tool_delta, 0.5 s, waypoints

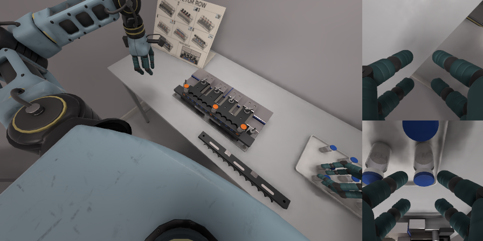R 533 486 15, -34 88 32, -69 0 -73, 30, tips 18 -23 131, 19 23 131, -19 22 131, -19 -23 131. L -142 355 414, 0 100 0, -7 0 -100, 20, tips 19 18 131, 19 -18 131, -19 -18 131, -19 18 131. Base. Camera 550, 0 90 44, 100 0 0

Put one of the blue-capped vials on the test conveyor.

R500500500500500500473t500509500i500491500m500493500r500507500 L500500500500500500499i500500501m500500500r500500500 B500500500
